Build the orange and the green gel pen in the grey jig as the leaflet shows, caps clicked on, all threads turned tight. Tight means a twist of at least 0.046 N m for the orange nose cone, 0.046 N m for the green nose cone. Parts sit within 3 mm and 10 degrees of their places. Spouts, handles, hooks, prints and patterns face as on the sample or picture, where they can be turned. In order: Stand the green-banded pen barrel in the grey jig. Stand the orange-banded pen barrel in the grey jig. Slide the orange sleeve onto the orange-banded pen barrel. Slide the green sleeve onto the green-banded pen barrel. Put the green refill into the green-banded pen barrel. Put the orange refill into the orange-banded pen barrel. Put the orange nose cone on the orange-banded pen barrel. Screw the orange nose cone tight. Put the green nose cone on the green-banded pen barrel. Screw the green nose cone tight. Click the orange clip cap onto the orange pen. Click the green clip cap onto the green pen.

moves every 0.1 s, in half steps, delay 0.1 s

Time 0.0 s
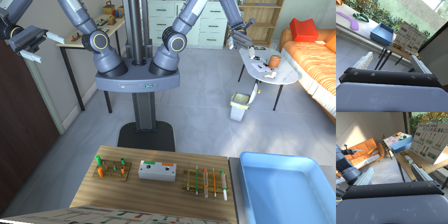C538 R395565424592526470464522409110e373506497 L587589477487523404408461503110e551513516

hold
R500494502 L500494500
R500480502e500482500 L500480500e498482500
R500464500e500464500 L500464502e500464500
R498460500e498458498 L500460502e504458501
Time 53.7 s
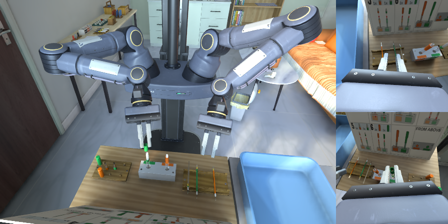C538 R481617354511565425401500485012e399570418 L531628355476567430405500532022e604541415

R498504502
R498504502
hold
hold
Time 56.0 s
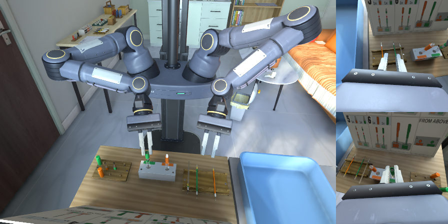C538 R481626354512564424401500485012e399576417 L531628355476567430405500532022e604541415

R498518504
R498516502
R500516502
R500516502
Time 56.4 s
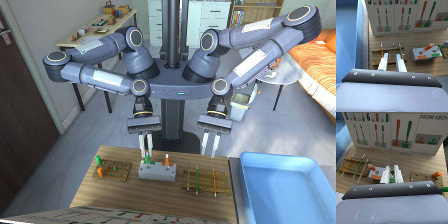C538 R481629354512564424401500485012e399578417 L531628355476567430405500532022e604541415

R500516502
R498520502
hold
R498500502502500500500
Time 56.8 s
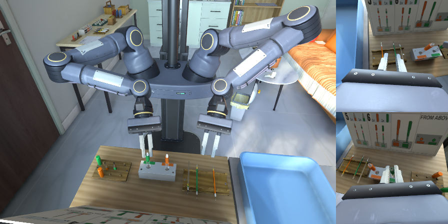C538 R481629354512563423401500485012e399579417 L531628355476567430405500532022e604541415

hold
hold
hold
hold
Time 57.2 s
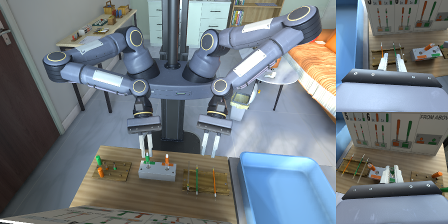C538 R481629354512564424401500485012e399578417 L531628354476567430405500532022e604541415

hold
R500500502502500502510
hold
hold
hold
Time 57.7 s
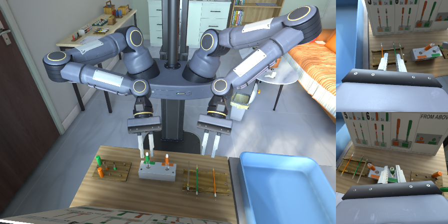C538 R481629354511564424401500485022e399578417 L531628355476567430405500532022e604541415

hold
hold
R500496504 L498500498504498498494
R498494508 L496502494510498496500
R497488512 L491504488520496493500
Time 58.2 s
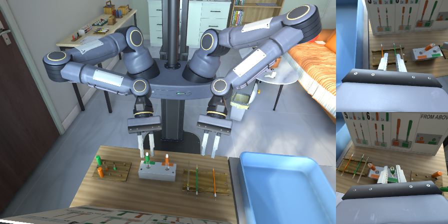C538 R481628354511564424401500485022e399577417 L530628354477569431405500532022e603540415

R495482518 L489506482528492493500
R487476525498498498500 L487504479532490491500
R477472531496494498500 L485504477534490490500e437476477
R460470540492490498500 L481506473538488490500e460516466
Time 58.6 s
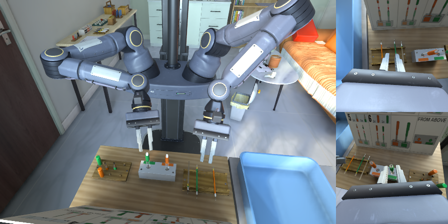C538 R479624359513563424401500484022e397575419 L528630349486583446403500526016e590531411

R444470545490486496500 L483512475544488490500e470544455
R436474541490484496500 L481516475550488490500e464560448
R436482535490484498500 L479518477550488492500
R453490524492488498500 L483520481544490494500
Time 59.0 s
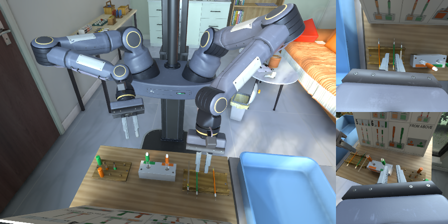C538 R466618367522558421404501473022e383570435 L524633343496597477401500517016e582538402

R473494515494494498500 L489518484534492494500
R486496509 L495514488522494497500
R496498504500498500500 L500508494510498500500
R500498502500498500500 L502504498
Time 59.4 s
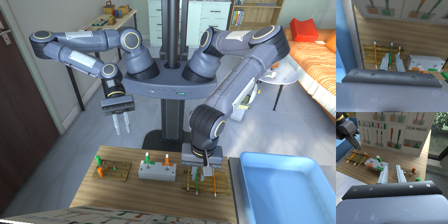C538 R460617370526555420405500469022e375568447 L521637340500600499401500512016e572550394

hold
hold
L502500502
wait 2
L502502498500498500500
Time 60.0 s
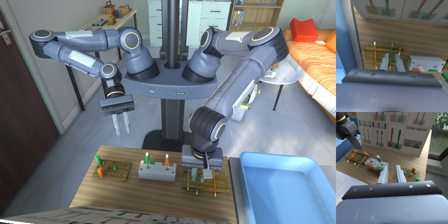C538 R460617370527555421405500468022e375568448 L521637339500600500401500512016e572551394

L500506492
L499512486500500498500
L501518480
L501524480
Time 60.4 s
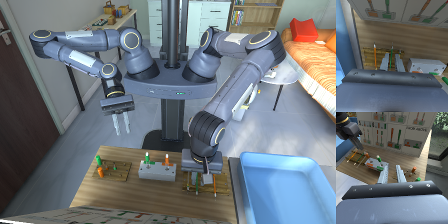C538 R460617370527555421405500469022e375568448 L521639337501600500401501512016e570553393

L501528484
L500528490
L500524496
L502522500
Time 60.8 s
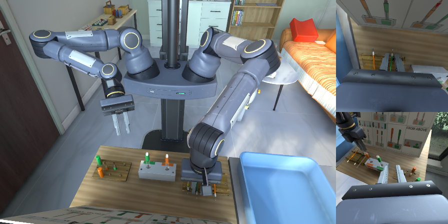C538 R460617370527555421405500469022e375568448 L521645334501600500401501512016e567558391

L502518500
L500512502
L500506502
hold
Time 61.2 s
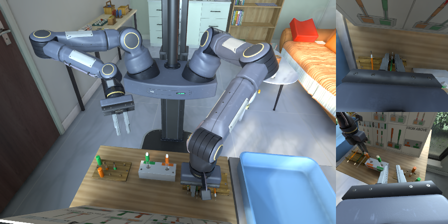C538 R460617370527555421405500468022e375568448 L521649333501600500401501512016e567561390

hold
hold
L500498502500500500497
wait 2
L502498502500500500497
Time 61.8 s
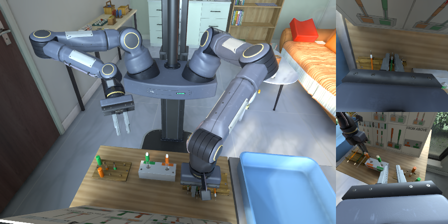C538 R460617370527555421405500469022e375568448 L521650333501600500401501512013e566561390

hold
L502498502500500500497
hold
L500498502500500500497
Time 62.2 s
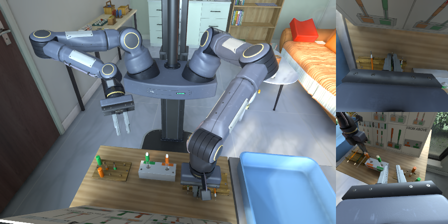C538 R460617370527555421405500469022e375568448 L521650333501600500401501512004e566561390

hold
hold
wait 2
L502494502500500502507
L502488502498500502500
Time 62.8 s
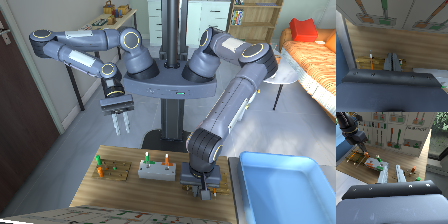C538 R460617370527555421405500468022e375568448 L521650333501600500401501512003e566561390

L498476500496500502500
L492464502490504502500
L480444505480508503500
L468422503468512505500
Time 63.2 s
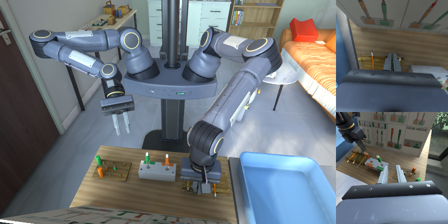C538 R460617370527555421405500468022e375568448 L520645333499600497401500513003e568557391

L454410506458516510500
L444406511451520512500
L441410517449520514500
L439414521449520516500
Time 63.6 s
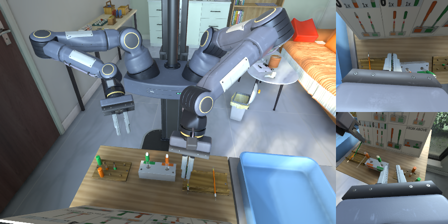C538 R460617370527554420405500468022e375568448 L509624335489592463404499526003e573539398

L439418525449522518500e502436542
L445426529453520518500e507458532
L449436530455518520500e519488517
L451440530455520522500e534516500
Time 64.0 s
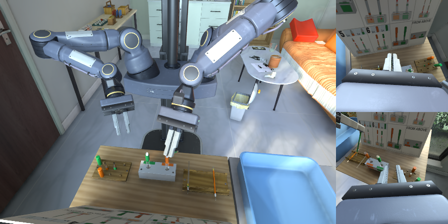C538 R460617370527555421405500468022e375568448 L496607340470570435409500541003e574525407

L455446532455520524500e547548484
L456448534453520528500
L458456534453520530500
L464466534455520532500
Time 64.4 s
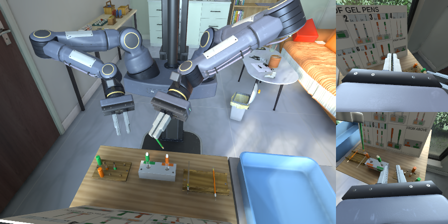C538 R460617370527555421405500468022e375568448 L486596348449537423417499555003e583534405

L473482529459516530500
L481494525467514526500
L491502518477510517500
L498506510486504511500
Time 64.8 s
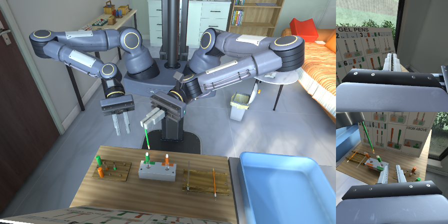C538 R460617370527555421405500468022e375568448 L480593354435505424424499565003e590558399

L500508504494502504500
L500508502
L502506500
L502504500
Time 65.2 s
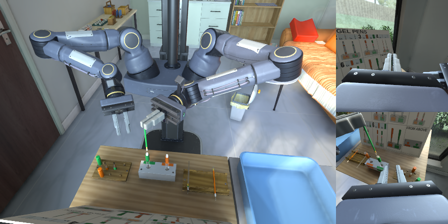C538 R460617370527555421405500468022e375568448 L480594355433500425425500567003e592566398

hold
L502502502
hold
hold
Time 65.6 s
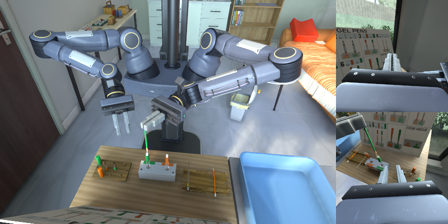C538 R460617370527555421405500468022e375568448 L480595355434500425425500566003e592567398

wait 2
L500500502
L498504502
L498508502
L500508502
L502508502
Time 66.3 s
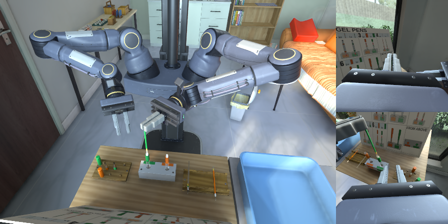C538 R460617370527555421405500469022e375568448 L480596355434500425425500566003e592568398

L502508502
L500498502
hold
hold
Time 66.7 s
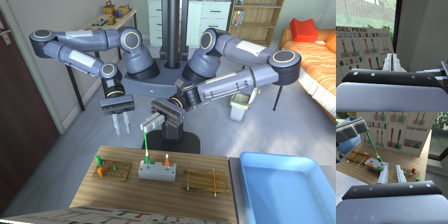C538 R460617370527555420405500468022e375568448 L480597355434499425425500566003e592569398

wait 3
L502498502
L502496502
hold
L502496500
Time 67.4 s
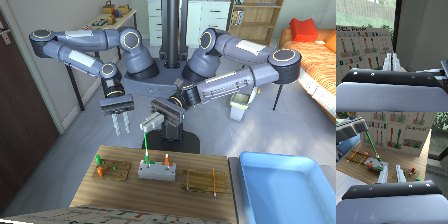C538 R460617370527555421405500469022e375568448 L480597355434500425425500566003e592568398

L504498500
L504502500
L502506502
L500508502
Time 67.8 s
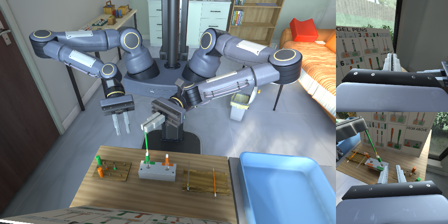C538 R460617370527555421405500468022e375568448 L480596354434500425425500566003e592569398

L500498502
hold
L500498502500500500500
hold
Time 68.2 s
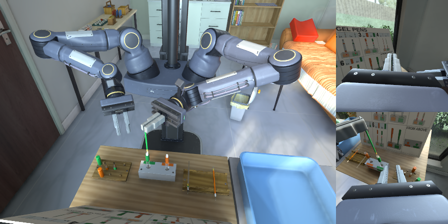C538 R460618370527555421405500469022e375568448 L480597354434500425425500566003e592569398

hold
hold
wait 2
L502496502
L500494502
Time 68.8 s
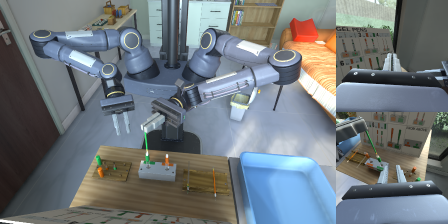C538 R460617370527555421405500468022e375568448 L480597354434500425425500566003e592569398

L498496504
L496500506
L498504504
L500508502
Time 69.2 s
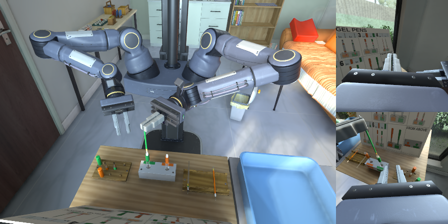C538 R460617370527555421405500469022e375568448 L479597355434500425425500566003e592569398

L502510502
L502498502
hold
hold
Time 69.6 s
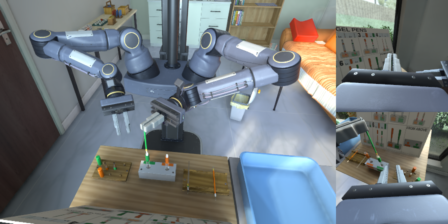C538 R460617370527555421405500469022e375568448 L479597355434500425425500566003e592570398

hold
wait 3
L502496502
hold
L502496502
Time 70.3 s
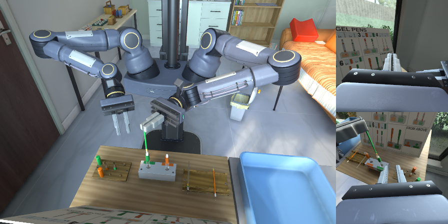C538 R460617370527555421405500469022e375568448 L480597355434500425425500566003e592569398

L504498502
L504502502
L502506502
L500508502
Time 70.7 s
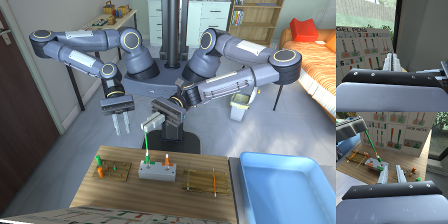C538 R460617370527555421405500468022e375568448 L480597355434500425425500566003e592569398

L500498502
L502498500
hold
hold
